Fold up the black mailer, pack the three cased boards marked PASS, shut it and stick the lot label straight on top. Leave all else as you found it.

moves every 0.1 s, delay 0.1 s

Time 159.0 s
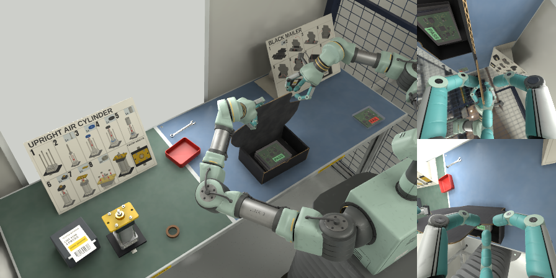C548 R593764556449586499586551498025t500479632i518511633m482510633e687719527 L553760523545561565420494560027t500521633i518486633m481492632e511752422

L519513476524522534500i500504499
L518518478523521534500
L515521483521522534500m503494501
L512523488519523533500i500506500m504493501
L509523493519526535500i501506500m505493501
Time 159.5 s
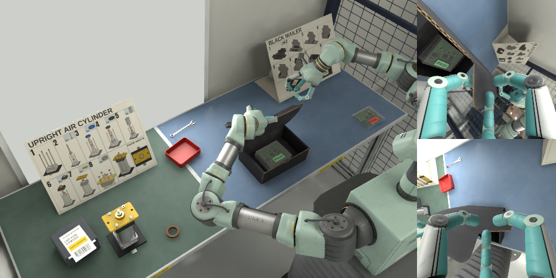C548 R593764556449586499586551498025t500479632i518511633m482510633e687719527 L559765516538559571454445570028t500522633i518488633m479492633e508755414

L506522497519528536500i500506499
L504520499519530538500m505494500
R501498499 L502518501519529537500m505493500
L500512501514522528500
L499507501507511514500i498503498m504492501
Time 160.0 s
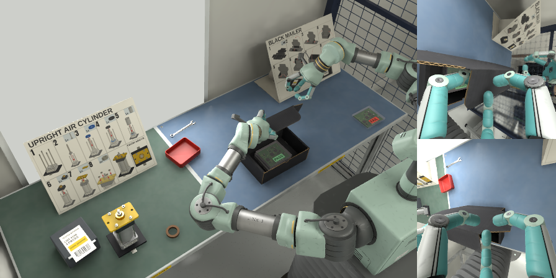C548 R593764556449586499586551498025t500479632i518511633m482510633e687719527 L561772515537558572511420559026t500522633i520491633m482492632e507755412

L497497501495496493500m504491501
L495489502485483475500i497502498m503491501
L492482505476474462500
L490479508472470457500m502493501
L490480509472471459500i495502497
